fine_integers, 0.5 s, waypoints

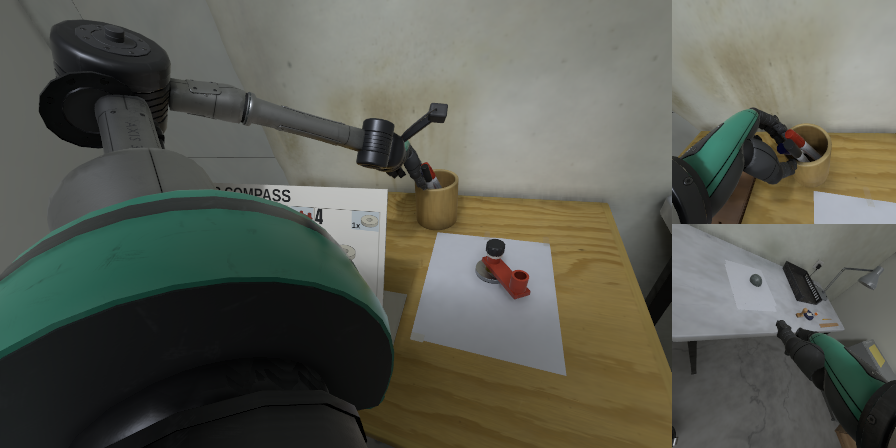R 409 -331 265, 0 0 -100, 100 0 0, 0, tips 64 96 79, 23 82 107, 5 87 113, -14 79 107, -32 70 92. L 466 582 113, 45 -2 -89, -34 -93 -15, 31, tips 15 -24 124, 24 -70 125, 6 -70 125, -10 -40 66, -22 -39 60. Base. Head 67 32. Camera 129 83 463, 21 78 -59, 90 -39 -20
40913,-33057,26505,-22207,-22217,5,0,6383,9588,7924,2318,8220,10689,451,8689,11325,-1353,7914,10652,-3220,7015,9189,46580,58240,11324,-29334,5757,-7110,3077,1478,-2415,12427,2357,-7005,12510,645,-6979,12534,-963,-4020,6591,-2159,-3917,5969,0,0,0,11749,5595

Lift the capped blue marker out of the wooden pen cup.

40928,-33072,26495,-22206,-22218,4,0,6382,9599,7932,2321,8085,10570,446,8397,11132,-1355,7851,10625,-3146,6952,9140,46580,58240,11321,-29334,5757,-7110,1941,1486,-3060,12430,2358,-6438,12513,644,-6261,12541,-969,-3952,6597,-2147,-3923,5968,-1,-3,3,11745,5595
